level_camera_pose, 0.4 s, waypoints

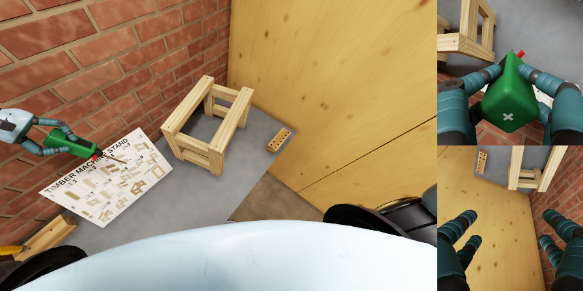R 60 -32 308, 14 89 44, -95 -1 32, 78, tips 19 -47 131, 19 47 131, -19 47 131, -19 -47 131. L -441 379 235, 54 84 3, -36 27 -89, 16, tips 20 15 128, 19 -17 129, -19 -17 129, -19 17 129. Base. Camera 1596, 0 86 51, 100 0 0
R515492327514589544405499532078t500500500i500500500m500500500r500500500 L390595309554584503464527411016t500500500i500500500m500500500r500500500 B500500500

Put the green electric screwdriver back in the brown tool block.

R515492327514589544405499532077 L359605285549587509489517402001t498466476i500549453m500549453r500451453
